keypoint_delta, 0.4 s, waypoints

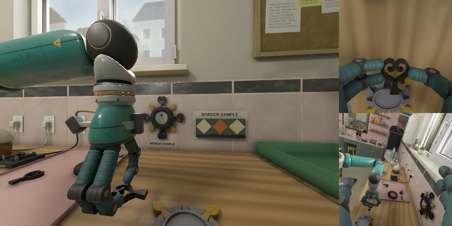R 239 -323 209, -99 7 16, 13 -33 94, 126, tips 0 -75 146, 12 74 147, -12 74 147. L -82 133 196, 2 100 5, 14 -5 99, 33, tips 0 26 130, 12 -24 131, -12 -24 131. Base. Head 6 0. Camera 1040, 0 0 100, 100 0 0

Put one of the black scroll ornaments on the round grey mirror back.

R499500500500500500500500500 L526524488493504475501499502t500496498i500505499m500504499 B500500500
